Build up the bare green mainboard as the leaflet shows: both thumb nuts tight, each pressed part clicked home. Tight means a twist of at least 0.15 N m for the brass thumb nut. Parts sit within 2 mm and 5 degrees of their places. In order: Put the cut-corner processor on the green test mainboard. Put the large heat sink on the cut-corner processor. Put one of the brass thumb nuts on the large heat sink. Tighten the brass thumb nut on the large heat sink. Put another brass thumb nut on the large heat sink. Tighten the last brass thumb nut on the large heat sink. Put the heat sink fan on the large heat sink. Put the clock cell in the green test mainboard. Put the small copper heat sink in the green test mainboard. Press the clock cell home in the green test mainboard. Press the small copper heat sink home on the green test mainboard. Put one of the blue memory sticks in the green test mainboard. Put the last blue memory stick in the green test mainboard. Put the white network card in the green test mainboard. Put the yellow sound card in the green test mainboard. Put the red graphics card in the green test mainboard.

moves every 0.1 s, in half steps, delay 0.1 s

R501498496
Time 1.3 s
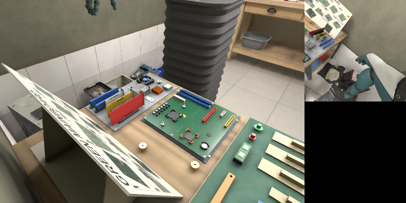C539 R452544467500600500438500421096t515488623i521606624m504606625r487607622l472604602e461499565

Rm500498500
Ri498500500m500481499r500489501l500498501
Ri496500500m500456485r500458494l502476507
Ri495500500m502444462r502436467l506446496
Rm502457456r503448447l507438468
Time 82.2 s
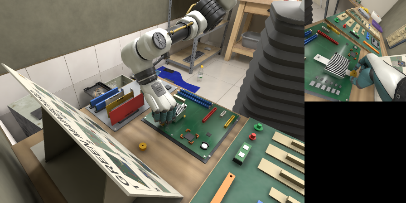C539 R513601354500600501551501414007t515531624i515562626m507544571r490540564l479539558e554538426

R503496504498598500500m500500497r500500497l501500497
R502496502498598502500m500500497
R502496502498596502500m500500497r500500497l500500498
R502496502500594500500m500500497r500500497l500500498
R502496502500594500500
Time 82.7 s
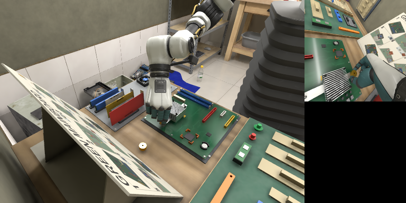C539 R513601355500600500484500401007t515532624i515562626m507544568r490540560l479539554e562544443

R502496502500598502500m500500497r500501497l500501498
R502496502500602502500
R502496502500608502500m500500497l500501498
R502496500502612502500
R502496502502616502500m500501498r499501499l500501499
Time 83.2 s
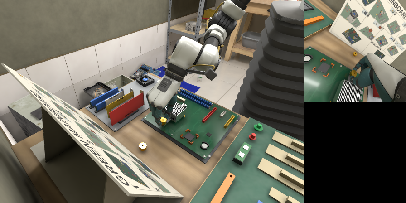C539 R513601355501600500416501445007t515531624i515562626m507544564r490541557l479540552e577554436

R502496502502618502500
R502496502502618502500
R502496500502618500500r500502499
R504496499502618500500
R504496499502616500500
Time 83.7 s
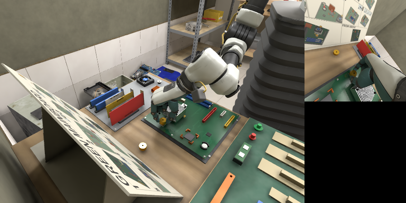C539 R513601355501600499411501545008t516531624i515562626m507545563r490543556l478541551e584554411

R504496499502616500500
R502496500502616500500
R502494502500612500500
R502494502500606500500
R504494501500590500500
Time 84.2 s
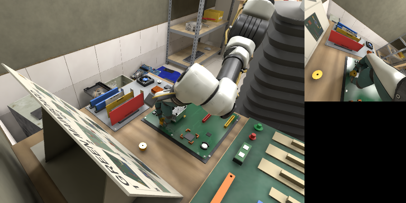C539 R513601355500600499473501596008t515531624i515562626m507545563r490543556l478541551e575540387

R504494501500554500500
hold
hold
R502494502500500500500
hold
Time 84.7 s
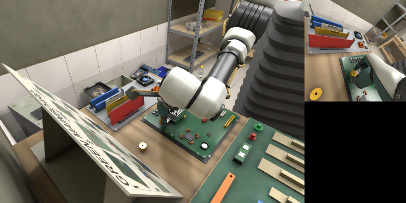C539 R513601355501600500496500600008t515531624i515561626m507545562r490543556l478541551e572533382

hold
Rt501511497i502487496
Rt501505499i501494499
Rt500499500i500501500
Rt500497500i500503500
Rt500495500i499504500
Rt500494500i499507499m500499504r500498504l500500502
Rt500497500i500505499l500499503
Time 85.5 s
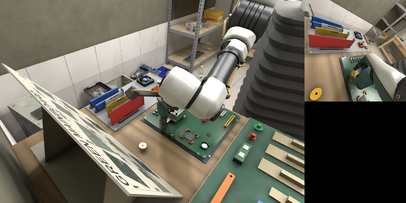C539 R513601355501600500496500600015t515526624i515566626m507544563r490543556l478541551e571533382

Rm499499508r500498507l501498506
Rm499499507r500500504
R502484500500488500500i500499500m500500506r500500504l500500503
R502470500500470500500m500500502r500500502l500500502
R504472501500438500500m500500502r500500502l500500502
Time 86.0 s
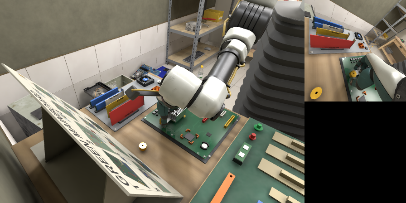C539 R513598354501600500484500599017t515524624i515569625m506543572r490541564l478540558e573535384

R505484503500410500500m500500502r500500502
R505494503500392500500
R504496501498384502500m500501501r500499501
R504496501498382502500
R502498502500382500500
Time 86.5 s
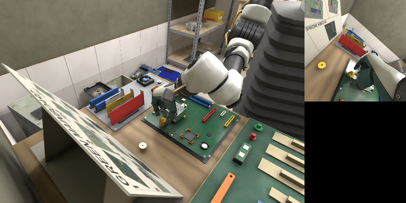C539 R513597355501600500418501558017t515524624i515569625m506543574r490540566l478539559e583552404

R500496500500384500500
R502498500500384500500
R502498500498382500500
R502496502498384500500
R502496502498384500500
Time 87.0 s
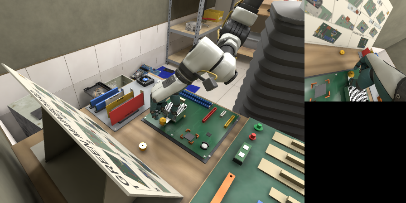C539 R513597355500600501409501459017t515524624i515569625m506543574r490540566l478539559e580555430

R502496500500384500500
R502498500500388500500
R502498498500392498500
R500498500498398498500
R500496498498404498500
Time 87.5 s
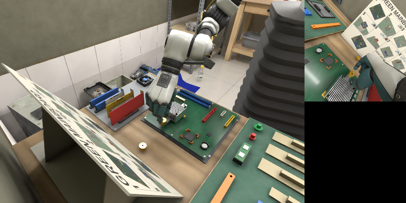C539 R513597355499600501467501406017t515525624i515569625m506543574r490540566l478539559e564545445

R500496500500406498500
R500496500500406498500
R500496500500404498500
R500496498500400498500
R502496498502394498500
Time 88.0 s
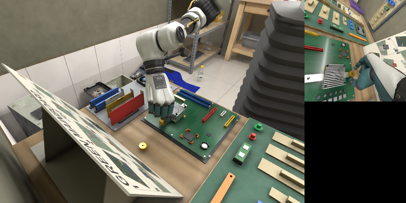C539 R513597355499600500543501410017t515525624i515569625m506543574r490540566l478539559e554538434

R502502498500404498500
R502518500500426498500
R504524501500454500500
R506514501502478500500
hold
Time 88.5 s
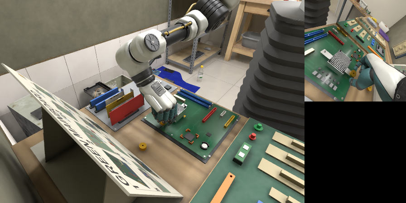C539 R513601354500600500583500444017t515525624i515569625m506543574r490540566l478539559e553534411

hold
hold
Rt500504500i500496500
hold
R502496502498502502500t500504500
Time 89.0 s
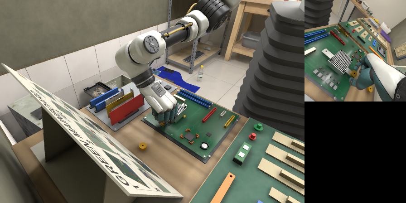C539 R513601354500600500583500444013t515527624i515566625m506543574r490540566l478539559e553534411

R502496502498504502500t500504500i500496500
R503496504500506500500t500504500i500496500
R502496502500512500500t500504500i500496500
R502496502500530500500t500502499i500498499
R502498502500552502500t501507498i501493498m500500498r500500498l501500499
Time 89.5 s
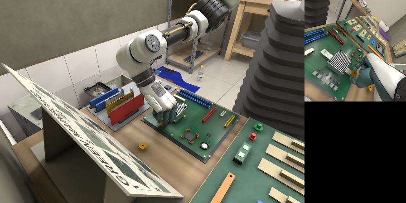C539 R513601354499600500575501433009t515530624i515564625m506544574r490540566l478539559e553535415

R503498504500576500500t501512496i502488496m500500497r500500497l501500497
R502496502500592500500t502513496i502487496
R502494502498598500500i502486496m500500497r500500497
R504494501498598500500m500500497r500500497l500500498
R504496501498596500500m500500497l500500498
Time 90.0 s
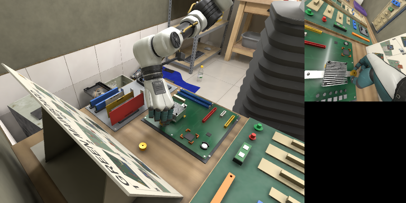C539 R513601355500600501518501402007t514532624i515563625m507544570r490540562l479540556e557541438

R504496499500594500500m500500497r500500497l500501498
R502496500500594502500
R502496500500598502500m500500497r500501497l500501498
R502496500500600502500
R502496500500606502500t503512497m500500497l500501498
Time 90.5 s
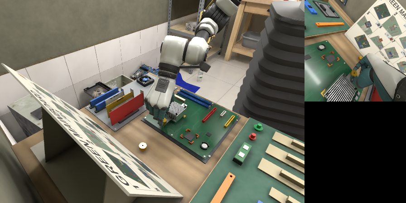C539 R513601355501600500444501417007t514532624i515563625m507544566r490541558l478541553e570549442

R502496500502610502500m500500497r500501498l500501498
R502496500502616502500
R502496500502620502500
R502496500502620502500m500501499r499502499
R502496500502618502500
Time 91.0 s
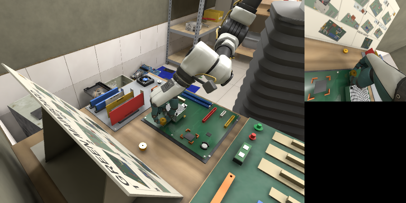C539 R513601355501600499400501495007t515531624i515563625m507544563r490542556l478542551e584556423

R502496500502618502500
R502496500502620500500
R502496500502620500500
R502494500502618500500
R502494500504614499500
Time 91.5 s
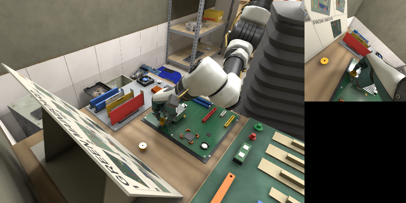C539 R513601355500600498438501579008t515531624i515562625m507545562r490543556l478542551e581548397

R502494500502608498500
R502494502502596498500
R504494501502560500500
R504494501502526500500
hold
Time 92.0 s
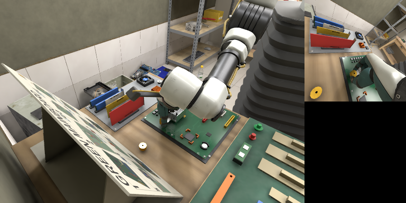C539 R513601355500600500496500600007t514531624i515562625m507545562r490543556l478542551e572533382

R502494502
Ri502488496
Rt502506498i501494498
Rt500499500i500501500
Rt500498500i500502500
R502494502t500496500i500504500
Rt500495500i500505500m500499503r500498502l500499502
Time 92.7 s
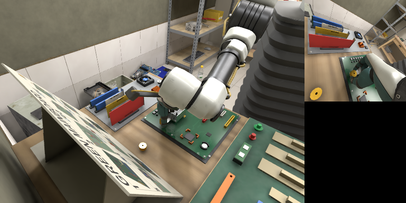C539 R513601355500600500496500600011t514528624i515565625m507545562r490543556l478542551e571532382

Rm500499506r500499504l500499503
Rm500500507r501497505l501498506
Rt501499500m500500506r500499506l501499504
R502486502500490500500m499500506
R502472500500476500500m499499504r500500504l500500502
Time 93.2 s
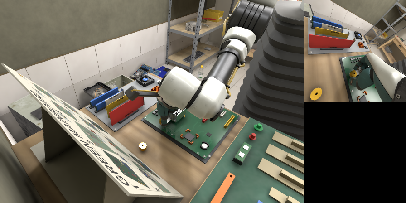C539 R513600355500600500494500600017t515525624i515569625m507544571r490540563l478540556e572533382

R504470501500446500500m500500503r500500502
R504480501500414500500r500500502l500500502
R505492503500390500500r500500502
R502496502500380500500
R502498502500380500500
